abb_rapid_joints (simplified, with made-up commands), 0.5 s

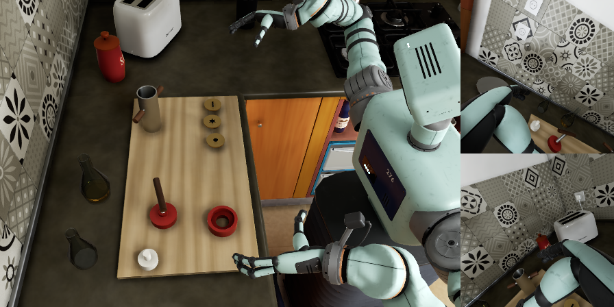R joints -47 78 95 142 100 -83 154, 341 -401 1256, 82 42 -39, 41 -90 -11, 81, tips 13 -10 103, 18 89 104, 3 90 105. L joints 63 94 -23 136 92 -55 146, 435 148 1241, 26 -91 -33, -92 -34 20, 81, tips 13 31 89, 18 -109 91, 3 -110 91. Torso joints 245. Base. Camera 595 449 1868, -17 -60 -78, -97 22 4
T_ROB_R: MoveAbsJ [-47.4,77.9,95.3,141.8,99.5,-82.7,153.8], v10, fine, tool0;
T_ROB_R: g_MoveTo 80.6;
T_ROB_R: Set_thumb [12.6,-10.3,103.3];
T_ROB_R: Set_index [17.8,89.0,104.3];
T_ROB_R: Set_middle [3.4,89.6,105.3];
T_ROB_L: MoveAbsJ [62.7,93.9,-22.7,136.5,92.3,-54.5,146.0], v10, fine, tool0;
T_ROB_L: g_MoveTo 80.6;
T_ROB_L: Set_thumb [12.9,30.7,89.0];
T_ROB_L: Set_index [17.8,-109.1,90.6];
T_ROB_L: Set_middle [3.3,-109.9,91.2];
Set_torso [245.1];
Set_base [0.0,0.0,0.0];

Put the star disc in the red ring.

T_ROB_R: MoveAbsJ [-41.4,72.9,81.2,139.4,96.5,-69.2,121.6], v150, fine, tool0;
T_ROB_R: g_MoveTo 72.0;
T_ROB_R: Set_thumb [12.8,-1.7,104.2];
T_ROB_R: Set_index [17.8,80.7,105.3];
T_ROB_R: Set_middle [3.4,81.0,105.3];
T_ROB_L: MoveAbsJ [59.1,88.8,-24.6,134.7,89.2,-50.1,136.0], v80, fine, tool0;
T_ROB_L: Set_thumb [12.7,19.2,98.8];
T_ROB_L: Set_index [17.8,-92.5,102.1];
T_ROB_L: Set_middle [3.3,-92.9,103.6];
Set_base [0.0,-0.1,0.0];
